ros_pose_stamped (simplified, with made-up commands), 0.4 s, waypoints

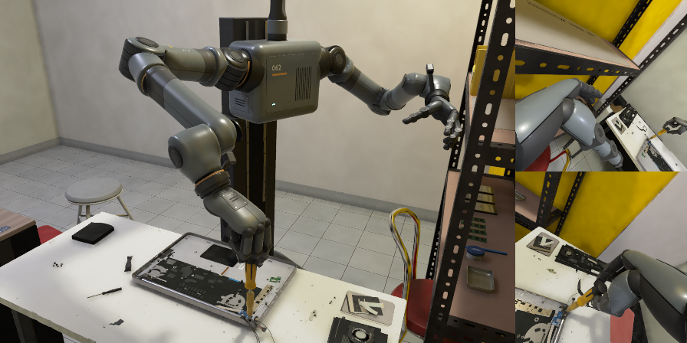R 591 -510 167, 6 2 -100, 97 24 7, 7, tips 16 29 123, 25 60 125, 6 45 63, -14 43 56. L 546 104 295, -5 -92 -38, -99 0 12, 96, tips 17 13 122, 29 -106 124, 6 -107 125, -18 -107 121. Camera 1070 -865 582, -73 57 -38, 61 79 1
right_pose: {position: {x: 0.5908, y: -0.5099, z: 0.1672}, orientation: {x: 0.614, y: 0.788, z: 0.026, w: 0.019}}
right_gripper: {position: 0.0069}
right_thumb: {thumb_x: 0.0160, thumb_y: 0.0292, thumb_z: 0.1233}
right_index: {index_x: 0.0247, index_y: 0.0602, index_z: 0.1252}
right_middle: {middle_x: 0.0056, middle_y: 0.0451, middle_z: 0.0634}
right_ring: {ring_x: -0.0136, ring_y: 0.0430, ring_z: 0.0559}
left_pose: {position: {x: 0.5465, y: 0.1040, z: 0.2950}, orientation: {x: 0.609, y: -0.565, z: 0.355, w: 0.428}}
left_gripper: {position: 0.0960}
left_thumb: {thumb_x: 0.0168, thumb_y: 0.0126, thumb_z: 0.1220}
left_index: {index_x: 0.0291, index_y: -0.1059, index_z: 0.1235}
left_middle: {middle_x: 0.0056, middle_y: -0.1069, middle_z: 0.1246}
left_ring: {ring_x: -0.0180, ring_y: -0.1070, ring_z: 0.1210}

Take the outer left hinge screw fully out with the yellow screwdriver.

right_pose: {position: {x: 0.5917, y: -0.5089, z: 0.1666}, orientation: {x: 0.548, y: 0.836, z: 0.027, w: 0.017}}
right_gripper: {position: 0.0000}
right_thumb: {thumb_x: 0.0202, thumb_y: 0.0461, thumb_z: 0.1187}
right_index: {index_x: 0.0227, index_y: 0.0419, index_z: 0.1176}
right_middle: {middle_x: 0.0056, middle_y: 0.0453, middle_z: 0.0641}
right_ring: {ring_x: -0.0135, ring_y: 0.0431, ring_z: 0.0563}
left_pose: {position: {x: 0.5470, y: 0.1037, z: 0.2948}, orientation: {x: 0.610, y: -0.565, z: 0.355, w: 0.428}}
